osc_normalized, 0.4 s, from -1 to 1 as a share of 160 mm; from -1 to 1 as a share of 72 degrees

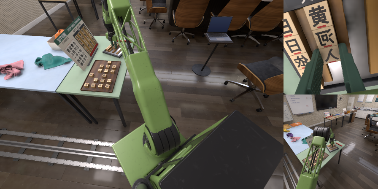R 1000 -209 21, 0 0 -100, -87 -49 0, 27. Base. Camera -1 154 669, 47 -33 -82, -57 -82 0

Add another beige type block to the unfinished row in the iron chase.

[-0.001, 0.002, -0.006, 0.000, 0.000, 0.000, 0.29, 0.000, 0.000, 0.000]
